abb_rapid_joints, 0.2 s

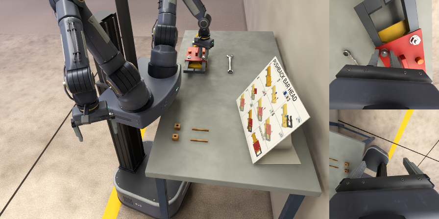R joints 26 -27 -35 126 -29 61 0, 98 -450 1075, 0 0 -100, -76 -65 0, 110. L joints 114 25 59 128 -62 36 -114, 183 458 909, 0 0 -100, -97 25 0, 30. Torso joints 591. Base. Camera 614 -903 1712, -36 67 -65, 90 42 -7
T_ROB_R: MoveAbsJ [26.0,-27.2,-35.4,126.0,-28.8,61.2,-0.3], vmax, fine, tool0;
T_ROB_R: g_MoveTo 110.0;
T_ROB_L: MoveAbsJ [113.7,25.0,59.3,128.3,-61.8,35.8,-113.6], vmax, fine, tool0;
T_ROB_L: g_MoveTo 30.0;
Set_torso [590.9];
Set_base [0.0,0.0,0.0];

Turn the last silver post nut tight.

T_ROB_R: MoveAbsJ [25.9,-27.1,-35.4,126.0,-28.8,61.2,-0.3], vmax, fine, tool0;
T_ROB_L: MoveAbsJ [109.0,22.0,52.9,128.1,-57.1,32.6,-91.1], vmax, fine, tool0;
